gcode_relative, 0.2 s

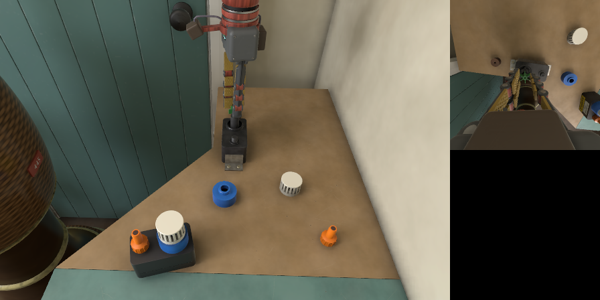R 653 45 112, -1 0 -100, 9 -100 0, 25. Camera 592 -479 498, 5 71 -71, 100 -7 0

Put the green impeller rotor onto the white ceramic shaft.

G91 G1 X0.0 Y-0.4 Z-4.6 A0.0 B0.0 C0.0 S0.0
